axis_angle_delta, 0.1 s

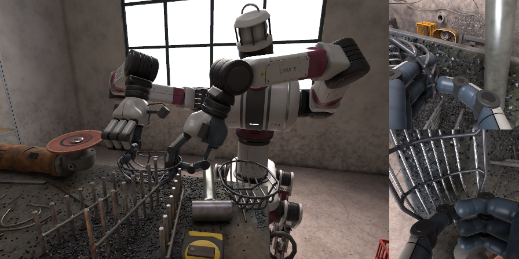R 747 -278 51, 42 -1 -91, 90 -3 42, 0, tips 0 6 142, 23 11 109, 0 12 108, -23 11 109. L 735 -129 29, 13 -38 -92, -1 92 -38, 0, tips 0 -13 131, 23 -32 148, 0 -27 148, -23 -27 148. Camera 1177 22 266, -92 -28 -28, -28 96 -1

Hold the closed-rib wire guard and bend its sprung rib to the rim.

right position: 0.3 -1.9 -0.3; rotation: -0.42 0.20 -0.89 1.1; thumb: 0.0 -0.2 0.1; index: 0.0 0.0 0.0; middle: 0.0 0.0 0.0; ring: 0.0 0.0 0.0
left position: 0.5 1.4 -0.9; rotation: 0.87 -0.19 0.45 1.1; thumb: 0.0 -0.5 -0.5; index: 0.0 3.3 -1.1; middle: 0.0 3.2 -1.3; ring: 0.0 3.1 -1.2
